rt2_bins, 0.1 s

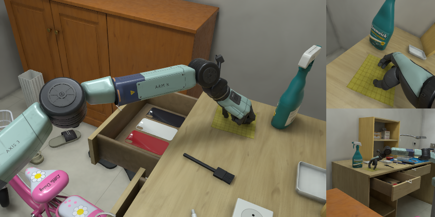R 743 -452 146, 33 -1 -94, 9 -100 5, 44, tips 16 17 125, 24 77 125, 6 76 125, -10 40 66, -22 39 59. Camera -26 -498 720, 73 30 -61, 42 -91 6

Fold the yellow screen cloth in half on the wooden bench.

0 127 131 128 128 128 128 135 128 128 128 128 128 128 128 128 128 128 128 128 128 128 128
